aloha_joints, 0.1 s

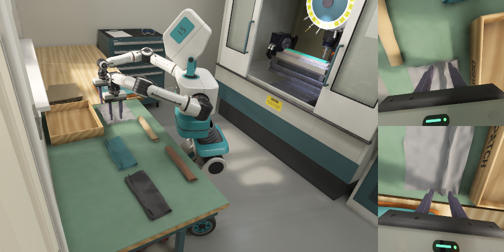R joints 109 36 -118 65 -68 82 -86, 579 -303 38, 0 1 -100, 94 35 0, 47. L joints 108 -9 -112 59 119 -79 -9, 499 -78 37, 0 0 -100, 94 34 0, 47. Torso joints 229. Base. Camera 363 1351 837, -19 -84 -51, -98 17 8
[1.891, -0.156, -1.958, 1.026, 2.074, -1.380, -0.150, 0.37, 1.909, 0.629, -2.066, 1.140, -1.191, 1.428, -1.507, 0.37, 0.229, 0.000, 0.000, 0.000]

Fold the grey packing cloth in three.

[1.893, -0.156, -1.955, 1.025, 2.075, -1.384, -0.151, 0.37, 1.912, 0.628, -2.065, 1.138, -1.190, 1.433, -1.509, 0.37, 0.229, 0.000, 0.000, 0.000]
